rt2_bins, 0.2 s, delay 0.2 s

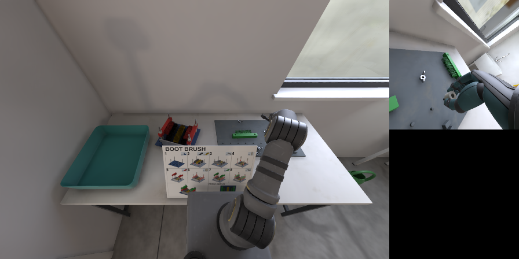R 526 -346 109, 0 -1 -100, 38 -93 1, 13, tips 13 27 104, 20 51 106, 5 53 105. Base. Head 0 50. Camera 17 158 749, 64 0 -77, 0 -100 0

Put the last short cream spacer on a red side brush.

0 139 166 140 128 129 141 255 128 128 128 128 128 128 128 128 128 128 128 128 128 128
